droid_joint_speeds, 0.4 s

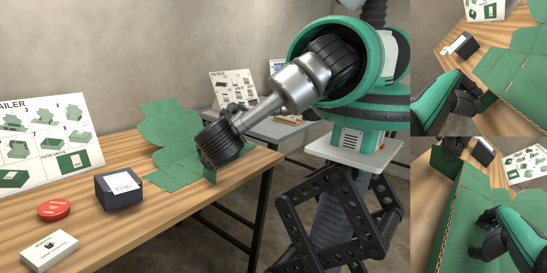R joints 41 13 -50 65 -117 57 132, 504 23 798, 2 2 -100, 26 96 2, 49, tips 14 15 124, 21 79 125, 4 79 125, -12 80 122, -28 82 109. L joints 39 37 -71 113 17 -115 131, 380 172 849, 4 -1 -100, -36 -93 -1, 0, tips 16 -40 123, 21 -52 126, 4 -50 125, -12 -47 121, -27 -49 110. Torso joints 333. Base. Camera -207 850 1308, 63 -69 -36, -72 -69 6

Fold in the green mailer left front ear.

[0.00, 0.00, 0.00, 0.01, -0.01, 0.00, 0.01, 0.51, 0.000, 0.000, 0.000, 0.000, 0.000, 0.000, 0.000, 0.000, 0.000, 0.000, 0.000, 0.000, 0.000, 0.000, 0.000, 0.71, -0.12, -0.66, -0.29, 0.97, -0.01, 1.09, 1.00, 0.000, 0.000, 0.000, 0.000, 0.000, 0.000, 0.000, 0.000, 0.000, 0.000, 0.000, 0.000, 0.000, 0.000, 0.000, 0.000, 0.000, 0.000, 0.000]
